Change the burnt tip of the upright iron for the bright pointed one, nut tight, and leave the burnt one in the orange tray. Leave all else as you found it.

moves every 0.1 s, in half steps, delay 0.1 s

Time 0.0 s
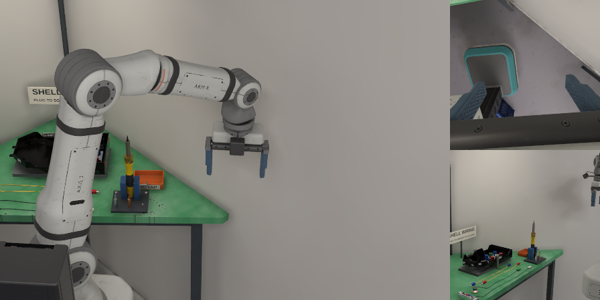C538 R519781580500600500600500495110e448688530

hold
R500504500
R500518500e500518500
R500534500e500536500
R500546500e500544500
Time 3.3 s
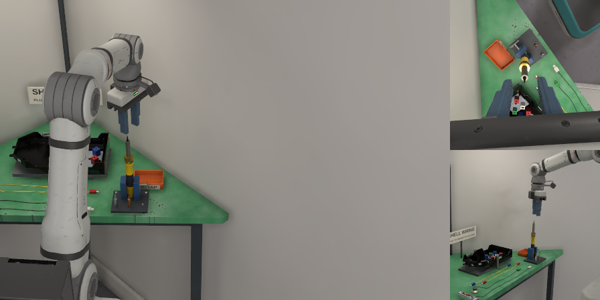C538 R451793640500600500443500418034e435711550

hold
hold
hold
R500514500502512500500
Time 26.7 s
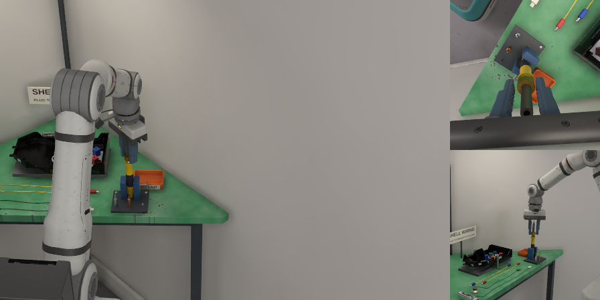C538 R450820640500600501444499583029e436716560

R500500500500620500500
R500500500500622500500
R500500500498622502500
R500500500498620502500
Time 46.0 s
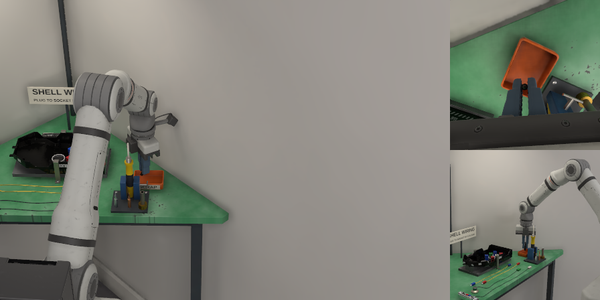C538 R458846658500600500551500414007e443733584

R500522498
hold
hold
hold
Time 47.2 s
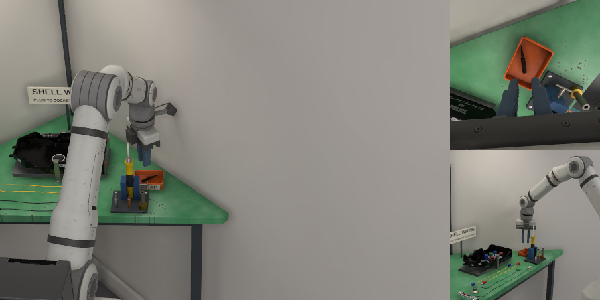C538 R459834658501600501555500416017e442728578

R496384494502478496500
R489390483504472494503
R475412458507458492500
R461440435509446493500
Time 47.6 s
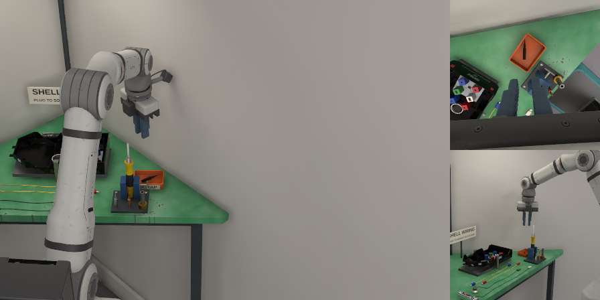C538 R458809656504600504568500427017e439720567

R450470420511440493500
R448496418513438493500
R450528422512440495500
R457556432512444497500
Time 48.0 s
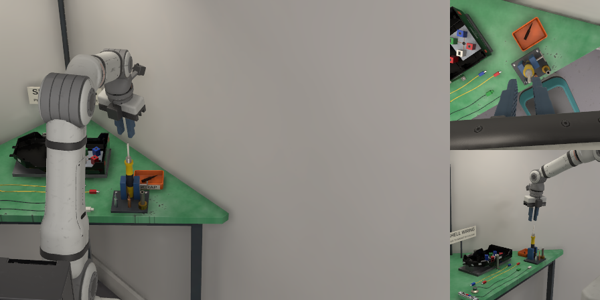C538 R448801640506599515593500462020e433710546

R471586458510456499500
R487606483506470498500
R496614498504480500500
R500610500502488500500
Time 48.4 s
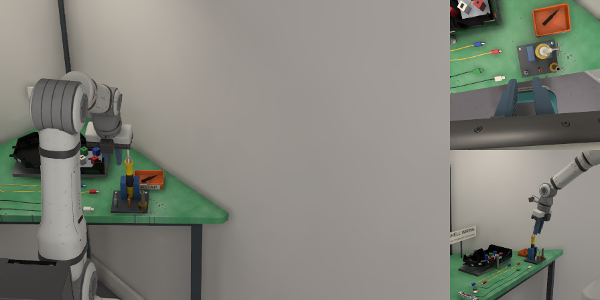C538 R441818631501597523600500495020e432708541

R500590498502494500500
R500568498500498500500
R500536498
R500510500
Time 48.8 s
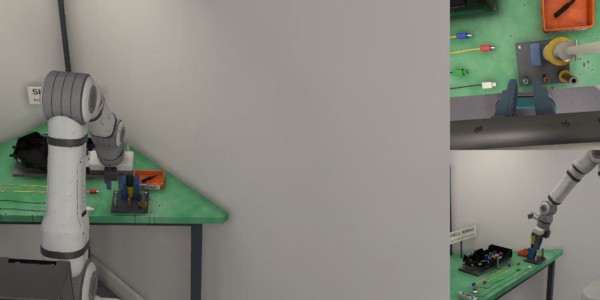C538 R441838630500597524600500501020e434713554

hold
hold
hold
hold
R500520500
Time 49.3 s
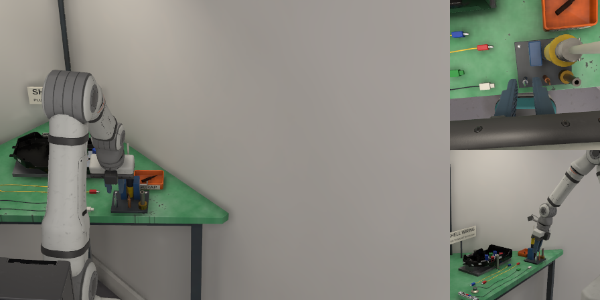C538 R441840631500597524600500501020e434713555

R500540498
R498550498
R498544498
R500528498
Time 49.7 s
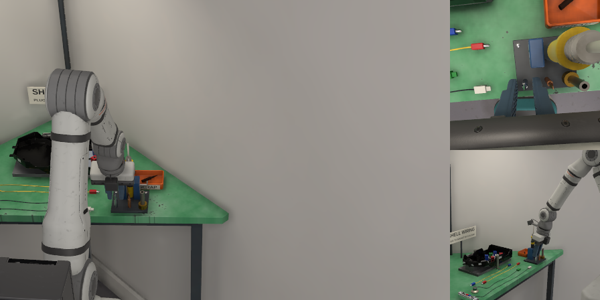C538 R441847630500597524600500501020e434715560

hold
hold
R498498500500500500480
hold
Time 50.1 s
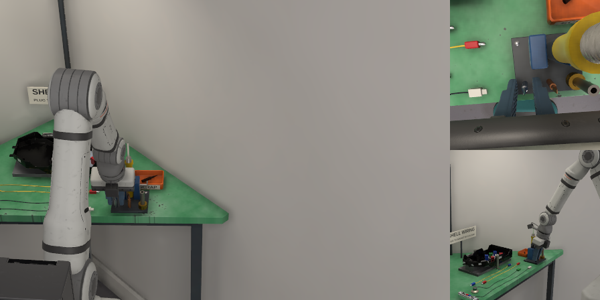C538 R441850630500597524600500501020e435717563

hold
hold
hold
hold
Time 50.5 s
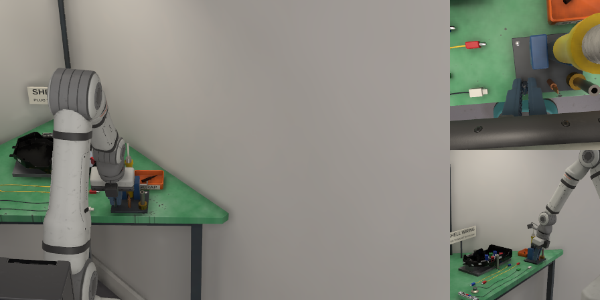C538 R441850630500597524600500501008e434717563

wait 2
R500482500
R500460500
R500432498
R500412500
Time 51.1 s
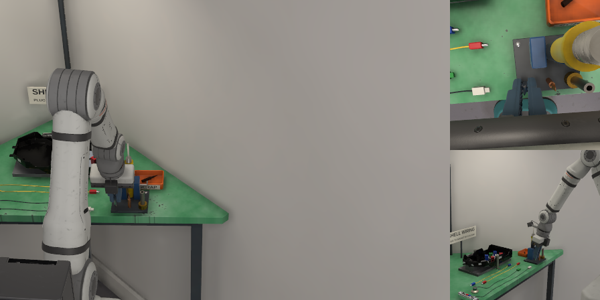C538 R441846630500597524600500501007e434715560

R500396500
R500392500
R500390500
R502390502
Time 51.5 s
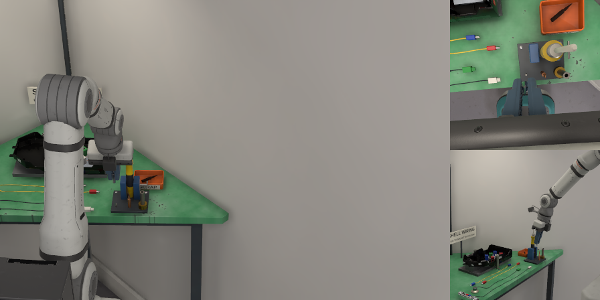C538 R441825630500597524600500501007e432709544

R507394511
R516406521
R533440543
R546476558
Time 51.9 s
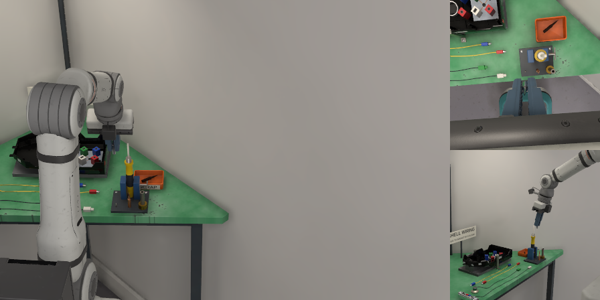C538 R443802632500597524600500501007e431707534

R538508547
R520522524
R506516506
hold
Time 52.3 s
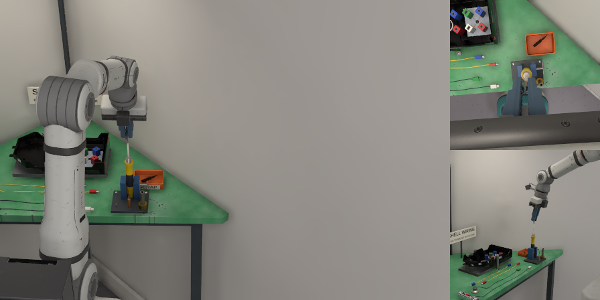C538 R450801641500597524600500501007e434709542

hold
hold
R500502502
R500506502
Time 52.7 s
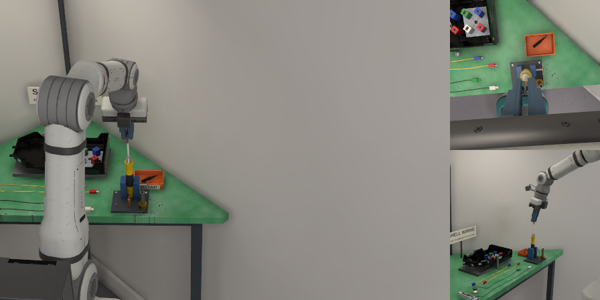C538 R450802641500597524600500501007e434709543

R498514502
R498522500
R500536498
R500552498
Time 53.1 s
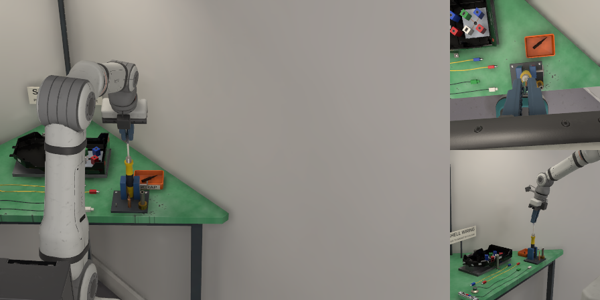C538 R450804642500597525600499501008e434709544

R500546498
hold
R500506502500500500500
hold
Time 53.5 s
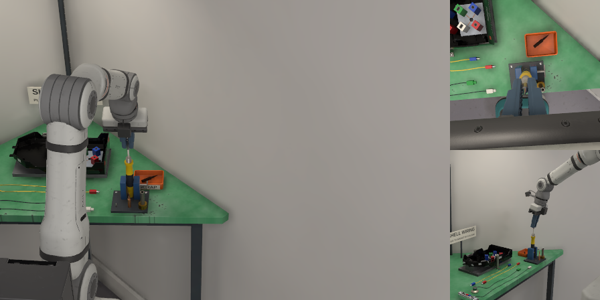C538 R450810641500597525600500501008e435710546

hold
R500504502498500500514
hold
hold
hold
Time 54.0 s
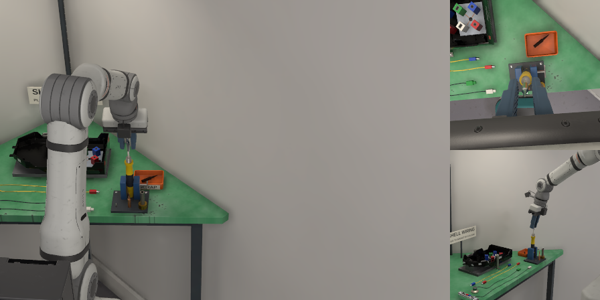C538 R450811642500597524600500501021e435710546

R500498496
R500498480
R501500460
R508510446
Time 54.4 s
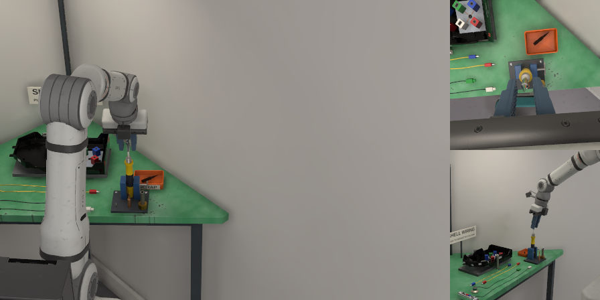C538 R450810639500597524600500501022e435710545

R516528449
R528556470500500500500
R535576491
R534588501
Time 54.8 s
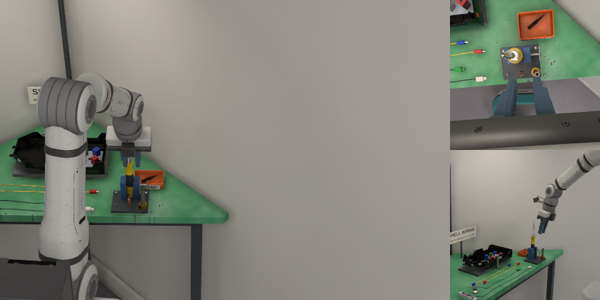C538 R454819630500597525600500501022e435708541

R528588502
R516572501
R506554498
R500528498
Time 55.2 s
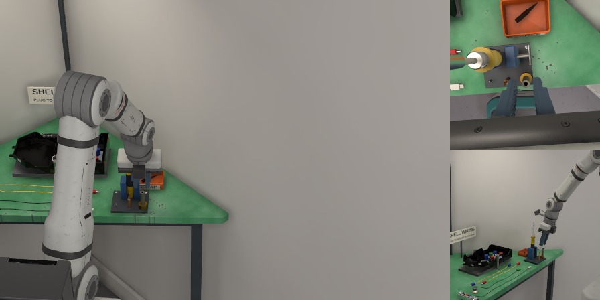C538 R459836631500597524600500501022e440713553

hold
R500500500
hold
R500502500
R500518500
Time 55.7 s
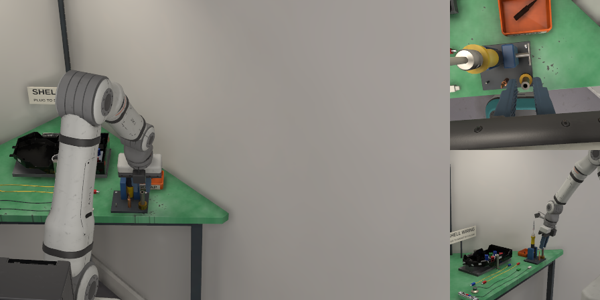C538 R459839631500597524600500501022e441714555

R500534498
R500540498
R500536498
R500522498
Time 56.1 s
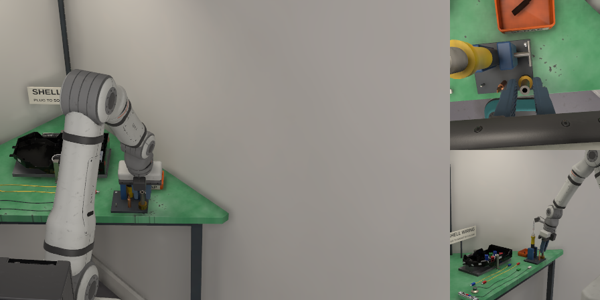C538 R459845630500597524600500501022e442716559

R500508500
hold
R500500500500500500479
hold
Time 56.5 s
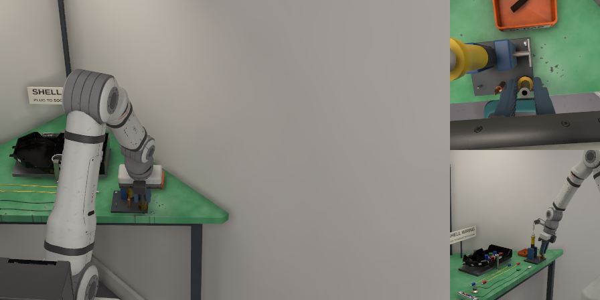C538 R459848630500597524600500501022e443717561

hold
hold
hold
hold
R500480500
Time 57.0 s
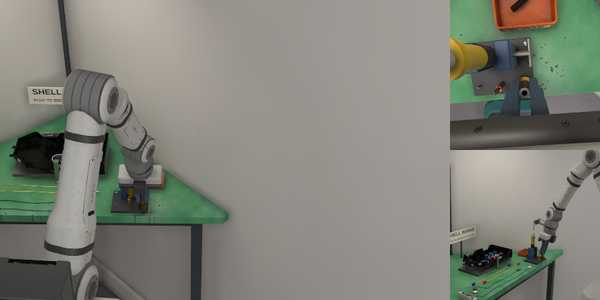C538 R459848630500597524600500501012e443717561

R500458500
R498430498
R500410500
R500394500
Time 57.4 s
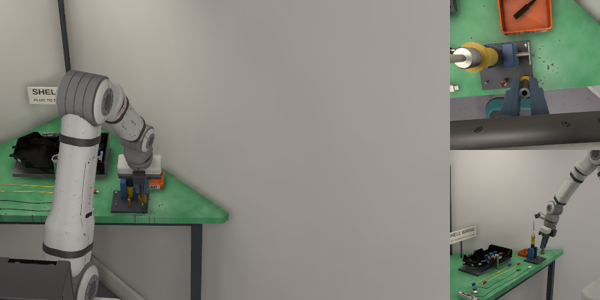C538 R459837630500597525600500501012e441714555

R500390500
R500388500
R500388500
R500388500
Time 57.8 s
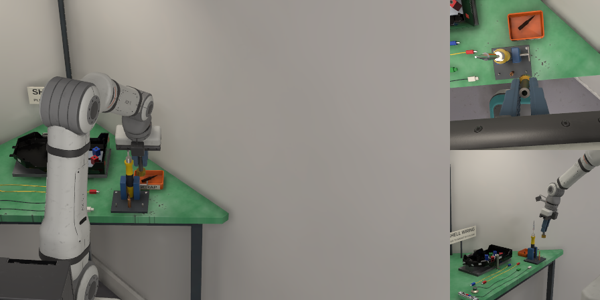C538 R459812630500597524600500501012e436708541

R498392504
R482406521
R467428540
R458466551
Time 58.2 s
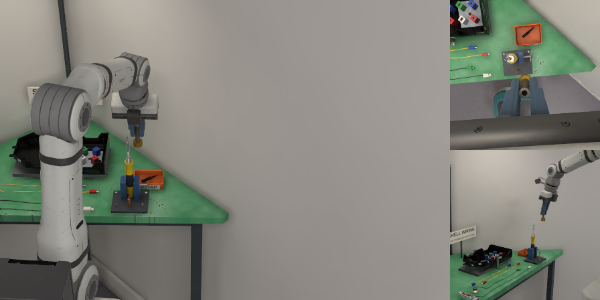C538 R457791633500597524600500501012e434707532

R460504549
R475530532
R491542513
R498542502
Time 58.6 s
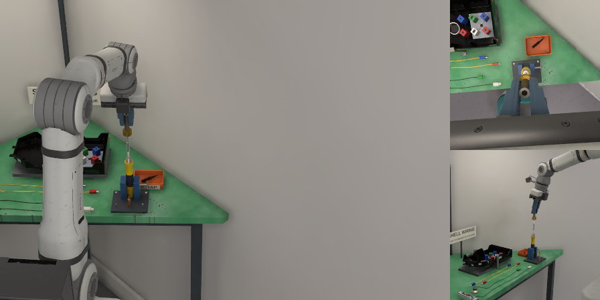C538 R450792641500597524600500501012e433708539

R500538498
R500524498
hold
hold
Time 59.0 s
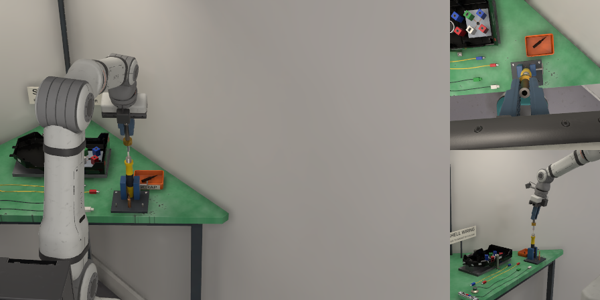C538 R450799641500597524600500501012e434709541

hold
R500500502
R500504502
R500512502
R500518500
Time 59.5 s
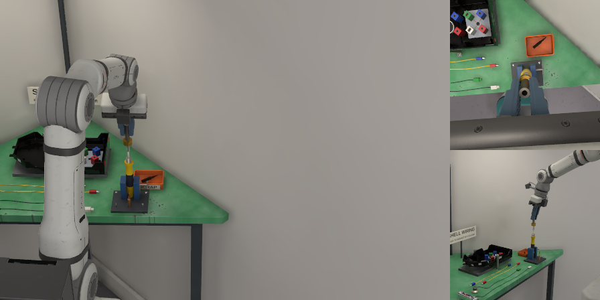C538 R450800641500597524600500501012e434709542

hold
R500514500
hold
hold
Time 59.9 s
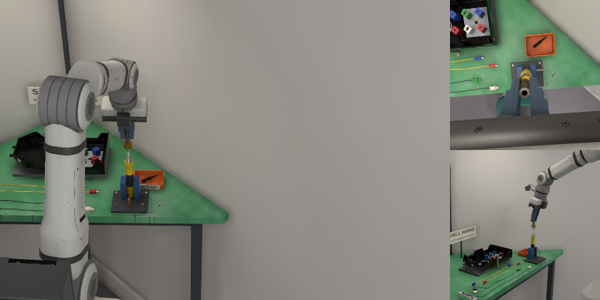C538 R450802641500597524600500501012e434709543

hold
R500526500
R500550500
R500554500
